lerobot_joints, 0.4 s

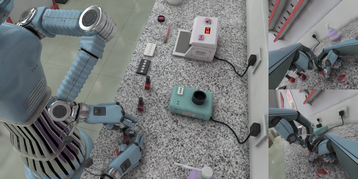R joints 72 67 -89 88 5 42 127, 513 -60 28, -56 64 -52, 72 69 7, 26, tips 16 68 126, 26 110 128, 7 111 128, -10 64 58, -22 63 51. L joints 117 20 -101 112 57 -103 139, 511 -54 85, 20 9 -98, -91 -36 -22, 7, tips 16 -74 126, 25 -97 127, 6 -98 126, -10 -65 58, -22 -63 50. Torso joints 326. Camera 668 -420 815, -19 59 -78, 96 28 -2
{"right_j1.pos": 71.6, "right_j2.pos": 67.3, "right_j3.pos": -88.7, "right_j4.pos": 88.1, "right_j5.pos": 5.2, "right_j6.pos": 41.5, "right_j7.pos": 126.8, "right_grip.pos": 25, "right_thumb_x.pos": 16.2, "right_thumb_y.pos": 67.7, "right_thumb_z.pos": 126.5, "right_index_x.pos": 26.0, "right_index_y.pos": 110.1, "right_index_z.pos": 127.7, "right_middle_x.pos": 7.3, "right_middle_y.pos": 111.2, "right_middle_z.pos": 127.8, "right_ring_x.pos": -9.9, "right_ring_y.pos": 64.2, "right_ring_z.pos": 57.8, "right_little_x.pos": -21.9, "right_little_y.pos": 62.9, "right_little_z.pos": 50.8, "left_j1.pos": 117.4, "left_j2.pos": 19.7, "left_j3.pos": -100.9, "left_j4.pos": 111.6, "left_j5.pos": 57.3, "left_j6.pos": -103.4, "left_j7.pos": 139.0, "left_grip.pos": 7, "left_thumb_x.pos": 16.0, "left_thumb_y.pos": -74.0, "left_thumb_z.pos": 125.7, "left_index_x.pos": 25.5, "left_index_y.pos": -97.3, "left_index_z.pos": 126.6, "left_middle_x.pos": 6.1, "left_middle_y.pos": -98.1, "left_middle_z.pos": 126.1, "left_ring_x.pos": -9.9, "left_ring_y.pos": -64.7, "left_ring_z.pos": 57.6, "left_little_x.pos": -21.5, "left_little_y.pos": -62.6, "left_little_z.pos": 50.5, "t1.pos": 325.9}

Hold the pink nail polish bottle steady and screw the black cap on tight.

{"right_j1.pos": 71.8, "right_j2.pos": 67.4, "right_j3.pos": -88.8, "right_j4.pos": 88.2, "right_j5.pos": 5.2, "right_j6.pos": 41.5, "right_j7.pos": 127.1, "right_grip.pos": 11, "right_thumb_x.pos": 17.7, "right_thumb_y.pos": 79.5, "right_thumb_z.pos": 124.4, "right_index_x.pos": 24.6, "right_index_y.pos": 100.9, "right_index_z.pos": 126.5, "right_middle_x.pos": 6.8, "right_middle_y.pos": 101.5, "right_middle_z.pos": 125.5, "right_ring_x.pos": -10.4, "right_ring_y.pos": 64.8, "right_ring_z.pos": 57.7, "right_little_x.pos": -21.5, "right_little_y.pos": 63.1, "right_little_z.pos": 50.3, "left_j1.pos": 117.6, "left_j2.pos": 21.3, "left_j3.pos": -100.2, "left_j4.pos": 111.3, "left_j5.pos": 58.7, "left_j6.pos": -101.4, "left_j7.pos": 137.1, "left_grip.pos": 0, "left_thumb_x.pos": 17.5, "left_thumb_y.pos": -83.6, "left_thumb_z.pos": 121.9, "left_index_x.pos": 24.1, "left_index_y.pos": -91.0, "left_index_z.pos": 125.0, "left_middle_x.pos": 5.9, "left_middle_y.pos": -90.8, "left_middle_z.pos": 123.1, "left_ring_x.pos": -10.4, "left_ring_y.pos": -65.2, "left_ring_z.pos": 57.6, "left_little_x.pos": -20.7, "left_little_y.pos": -62.5, "left_little_z.pos": 50.1, "t1.pos": 325.4}
